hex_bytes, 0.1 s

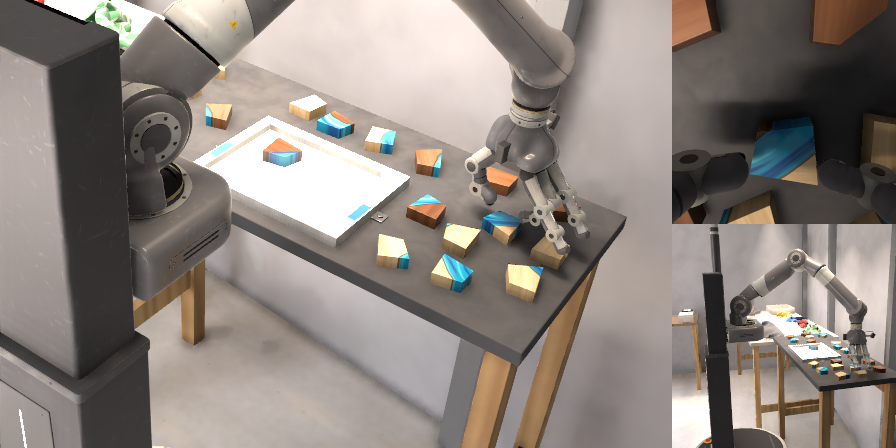R 361 884 1276, 1 100 0, 73 0 -69, 47, tips 0 -36 158, 30 124 157, 0 34 160, -30 125 157. Base. Camera 926, 5 59 81, 100 -9 0

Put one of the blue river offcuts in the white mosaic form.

8017FC83A800800800B04800800800800800800800800800800800800800800800
